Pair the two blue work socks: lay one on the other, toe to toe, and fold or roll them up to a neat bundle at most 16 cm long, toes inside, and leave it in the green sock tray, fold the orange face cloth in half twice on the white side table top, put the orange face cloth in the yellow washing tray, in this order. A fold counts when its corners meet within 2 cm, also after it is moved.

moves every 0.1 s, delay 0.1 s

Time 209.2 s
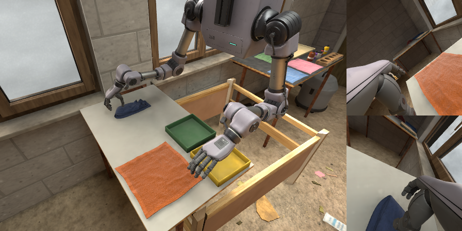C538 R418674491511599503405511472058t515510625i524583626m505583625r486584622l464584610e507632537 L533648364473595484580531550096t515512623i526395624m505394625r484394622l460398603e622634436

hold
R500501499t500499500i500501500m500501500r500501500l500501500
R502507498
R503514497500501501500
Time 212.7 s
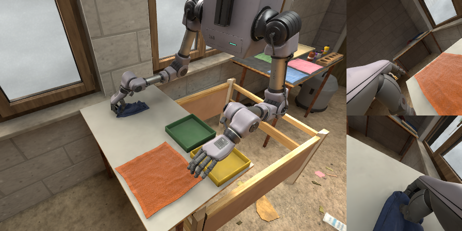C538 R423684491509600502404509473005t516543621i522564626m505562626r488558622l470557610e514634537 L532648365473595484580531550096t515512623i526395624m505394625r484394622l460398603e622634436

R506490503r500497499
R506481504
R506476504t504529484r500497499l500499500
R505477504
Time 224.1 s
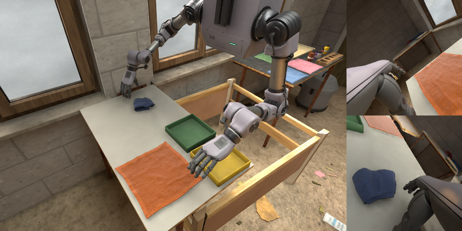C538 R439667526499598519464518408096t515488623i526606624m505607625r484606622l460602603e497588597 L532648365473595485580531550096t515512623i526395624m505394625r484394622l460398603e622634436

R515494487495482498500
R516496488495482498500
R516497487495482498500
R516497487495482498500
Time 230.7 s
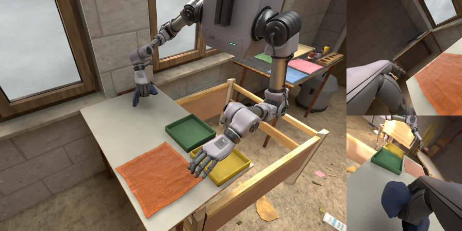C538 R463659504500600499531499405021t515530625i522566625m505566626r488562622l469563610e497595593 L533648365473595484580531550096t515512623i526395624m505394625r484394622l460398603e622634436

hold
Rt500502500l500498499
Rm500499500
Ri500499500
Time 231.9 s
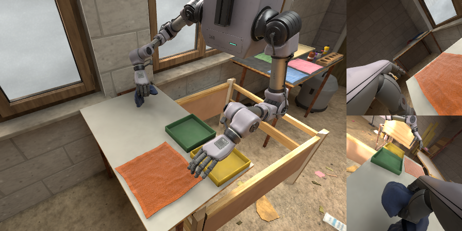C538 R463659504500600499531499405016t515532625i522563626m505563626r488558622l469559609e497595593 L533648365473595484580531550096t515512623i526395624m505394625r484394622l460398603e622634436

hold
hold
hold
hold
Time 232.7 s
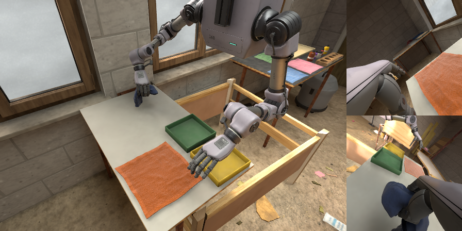C538 R463659504500600499531499405014t516533624i522563626m505562626r488557622l470558609e497595593 L533648365473595484580531550096t515512623i526395624m505394625r484394622l460398603e622634436

hold
hold
hold
hold
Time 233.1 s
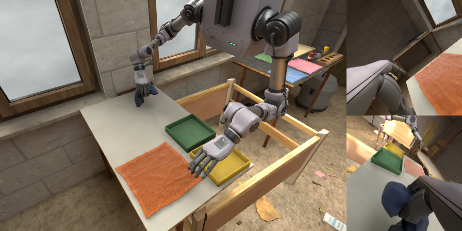C538 R463659504500600499531499405014t516533624i522563626m505562626r488557622l470558609e497595593 L533648365473595484580531550096t515512623i526395624m505394625r484394622l460398603e622634436

hold
hold
B499501500
B498501501
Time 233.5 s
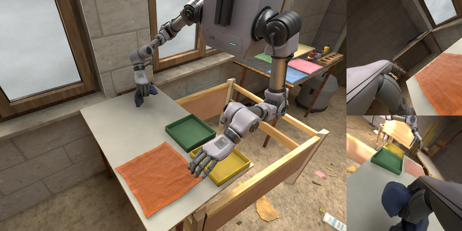C538 R463659504500600499531499405014t516533624i522563626m505562626r488557622l470558609e497595593 L533648365473595484580531550096t515512623i526395624m505394625r484394622l460398603e622634436

B497502501
B496503502
B495504503
B494504504
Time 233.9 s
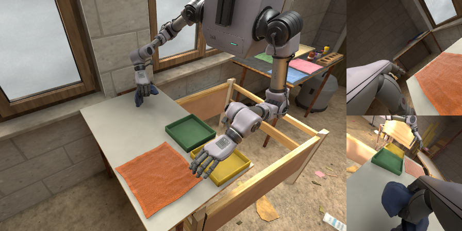C538 R464659504500600499531499405014t516533624i522563626m505562626r488557622l470558609e498595593 L534648365473595484580531551096t515512623i526395624m505394625r484394622l460398603e624634436

B493505504
B493506504
B492506505
B492506505
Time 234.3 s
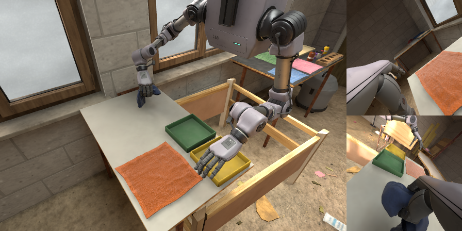C538 R468659503501600499532499405014t516533624i522563626m505562626r488557622l470558609e501595592 L539648364473595484580531552096t515512623i526395624m505394625r484394622l460398603e628634437

B491506505
B492506505
B492506505
B492506504
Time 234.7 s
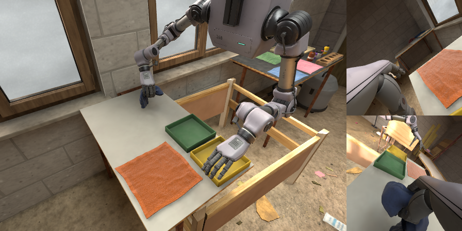C538 R473659501501600499534499406014t516533624i522563626m505562626r488557622l470558609e504595591 L547648364473595484579531553096t515512623i526395624m505394625r484394622l460398603e635634438

B493505504
B494504504
B495504503
B496503502
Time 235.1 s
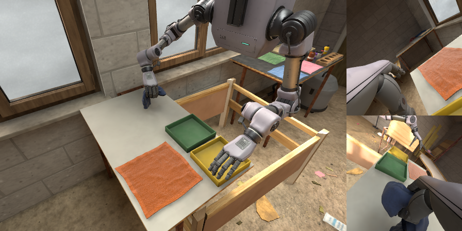C538 R476659500501600499535499406014t516533624i522563626m505562626r488557622l470558609e506595590 L551648364473595483578531554096t515512623i526395624m505394625r484394622l460398603e638634439

B497502502
hold
B498502501
B491507505
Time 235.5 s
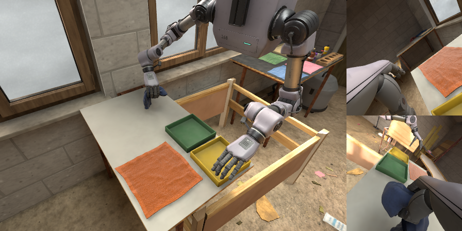C538 R477659500501600499535499407014t516533624i522563626m505562626r488557622l470558609e507595590 L554648364473595483578531554096t515512623i526395624m505394625r484394622l460398603e640634439

B480515512
B467523519
B458529523
B453534527
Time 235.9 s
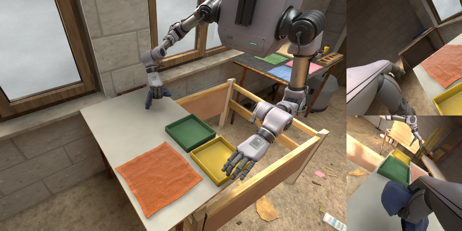C538 R489659497501600499539499408014t516533624i522563626m505562626r488557622l470558609e517595588 L570648363474595482576531557096t515512623i526395624m505394625r484394622l460398603e657634443

B450536529
B452534528
B456530525
B464525521
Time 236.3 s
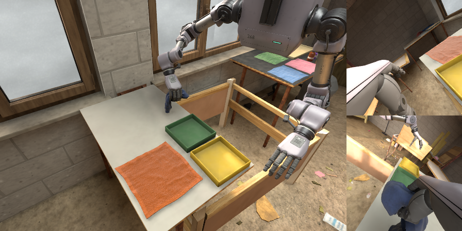C538 R515659491501600499547499412014t516533624i522563626m505562626r488557622l470558609e535595584 L607648365476595480571531563096t515512623i526395624m505394625r484394622l460398603e686634452

B475519515
B486511508
hold
hold
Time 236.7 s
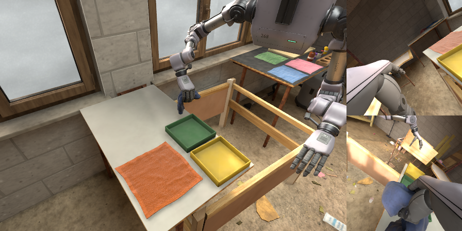C538 R527659490501600499550499413014t516533624i522563626m505562626r488557622l470558609e541595584 L624648367477595479568531566096t515512623i526395624m505394625r484394622l460398603e697634456

hold
hold
hold
hold
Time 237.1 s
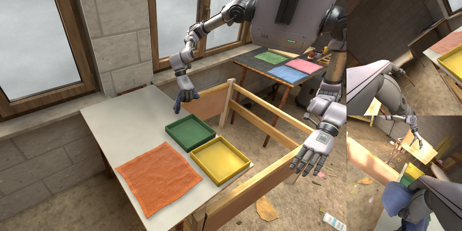C538 R526659490501600499550499413014t516533624i522563626m505562626r488557622l470558609e541595584 L623648367477595479568531566096t515512623i526395624m505394625r484394622l460398603e696634456

hold
hold
hold
R506499492500499500500
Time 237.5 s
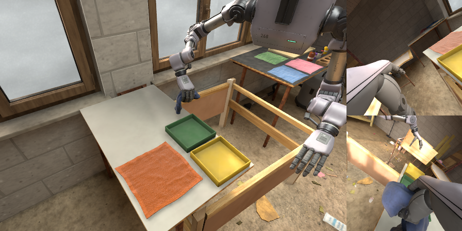C538 R526659490501600499550499413014t516533624i522563626m505562626r488557622l470558609e541595584 L623648367477595479568531566096t515512623i526395624m505394625r484394622l460398603e696634456

R513498483
R522498472500498500500
R527498466500497500500
R529498462500496500500
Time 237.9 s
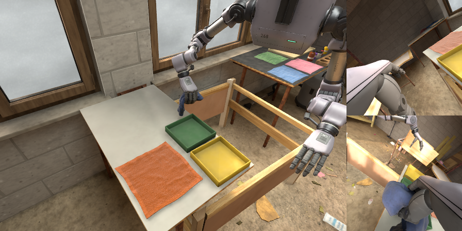C538 R531658484501600499551499414014t516533624i522563626m505562626r488557622l470558609e550609577 L623648368477595479568531566096t515512623i526395624m505394625r484394622l460398603e696634456

R528499461500496500500
R520505465
R512512469500499500500
R503519474500499500500
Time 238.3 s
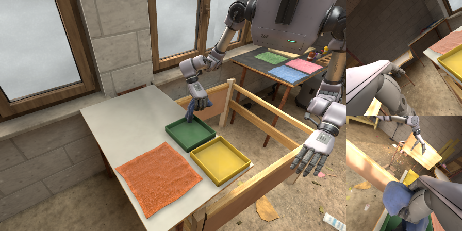C538 R542659466501600499555498417014t516533624i522563626m505562626r488557622l470558609e575634544 L623648367477595479568531566096t515512623i526395624m505394625r484394622l460398603e696634456

R496522478
R490521481
R487519484
R484516485
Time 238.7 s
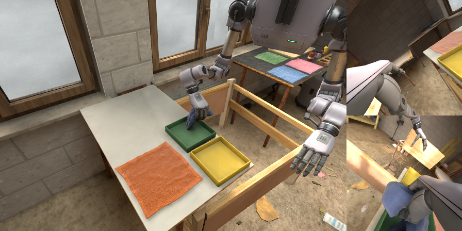C538 R540668457501600499556498417014t516533624i522563626m505562626r488557622l470558609e577635532 L623648368477595479568531566096t515512623i526395624m505394625r484394622l460398603e696634456

R482514487
R481513487
R482513488
R485513489
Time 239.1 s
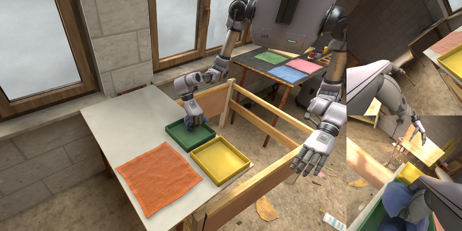C538 R533674451501600499556498417014t516533624i522563626m505562626r488557622l470558609e572634525 L623648368477595479568531566096t515512623i526395624m505394625r484394622l460398603e696634456

R488513491
R490513492
R491512494
R494507496
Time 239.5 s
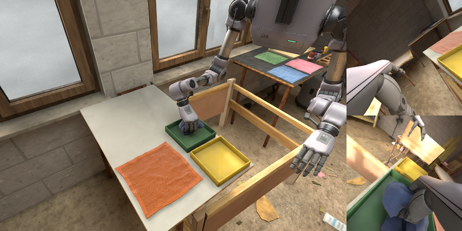C538 R528679448501600499556498417014t516533624i522563626m505562626r488557622l470558609e569634522 L623648368477595479568531566096t515512623i526395624m505394625r484394622l460398603e696634456

hold
R500500500
hold
hold
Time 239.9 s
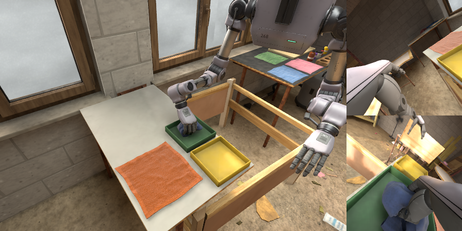C538 R527681447501600499556498417014t516533624i522563626m505562626r488557622l470558609e568633521 L623648368477595479568531566096t515512623i526395624m505394625r484394622l460398603e696634456

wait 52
Rt499500500m500501500r500501500l500501500 Lt500498501i500502501m500503500r500503500l500502501
Rt499492501i501508501m500509501r499510501l498510501 Lt500494501i499506501m500506500r501506500l501504502
Rt499481501i502517500m500518500r498517501l496521501 Lt500491501i499509501m500509500r501509500l501506503
Rt500477500i502521500m500517500r498520500l496518501 Li499505500m500505500r500505500l501506503
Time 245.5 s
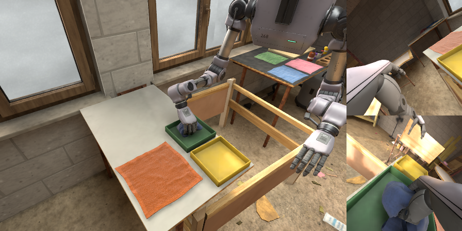C538 R527681447501600499556498417030t515526625i523571626m505571626r488566623l467569611e568633521 L623648368477595479568531566091t515506624i525401626m505400625r484400622l461402605e696634456

Rt500482499m500515499l497513499 Lt500495500i500504500m500505500r500505500l501505502
Rt500491499r499512499l498509499 Lt500496501i500501500m500501500r500504500l500501501
Lt500486501i499507501m500505500r500503500l500501500
Lt500499500i500502500m500502500
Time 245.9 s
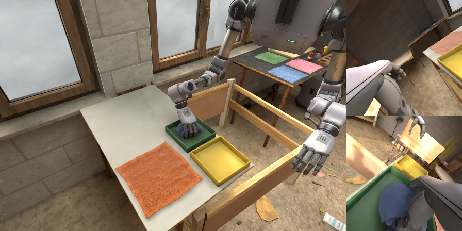C538 R527681447501600499556498417062t515509624i524585626m505585625r486584622l464585610e568633521 L623648368477595479568531566079t515498625i525406626m505404625r485405622l462406607e696634456

Rr500502500 Lt500494500i500503500m500502500
Lt500507499i500498499l500502501
Rt500498500i500502500m500502500r500503500l499503500 Lt500501499i500500499m500503500r500503500l502509502
Rt500494500i501506500m500506500r499506500 Lt500498500i500504500m500506500r501506500l502510502
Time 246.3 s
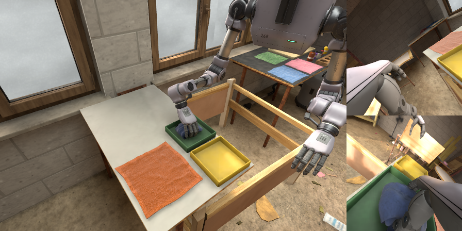C538 R527681447501600499556498417062t515508624i524585626m505586625r486585622l464586610e568633521 L623648368477595479568531566076t515497625i525407625m505406625r485405622l462408608e696634456

Rt500491500i501509500m500509500r499509500l499506498 Lt500492500i499508500m500509500r501509500
Rt500489500i501510500m500510500r499510500l498509497 Lt500495500i499506500m500505500r500505500
Rt500490500i501509500m500509500r499509500l498509496 Lt500497500i500505500m500505500r500505500l500501500
Lt500497500i500504500m500504500r500504500
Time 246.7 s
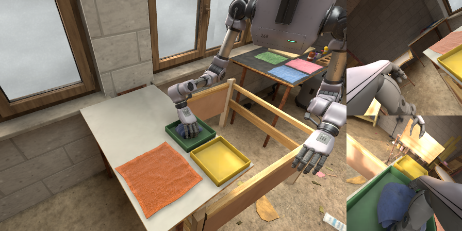C538 R527681447501600499556498417084t515497624i525596626m505596625r485596622l462594607e568633521 L623648368477595479568531566063t515492625i524414625m505414625r486414622l464417609e696634456

Lt500493500i500505500m500503500
Rr500501500l500499501 Lt500501500i500501500m500501500r500501500
Lt499500500i500501500m500501500r500501500
Rl500499500 Lt500501500i500499500
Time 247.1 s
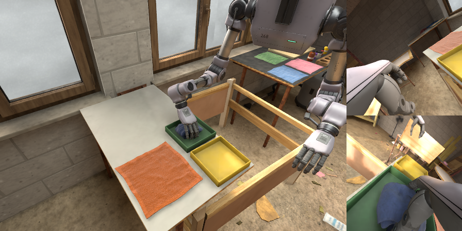C538 R527681447501600499556498417092t515493624i525600626m505600625r484600622l461597606e568633521 L623648368477595479568531566057t515490625i524418625m505417625r486417622l464417609e696634456

R500496500l500501500 L497500499500502500500t500497500i500503500m500503500r500503500l501504500
R500487500 L490500498499506499500t500494500i500505500m500505500r500505500l501506500
R500476500 L480501495498511497500t500491500m500505500r500505500l501506500
R499464499499499501500 L468502491498517496500t500496500i500505500m500505500r500505500l501506500
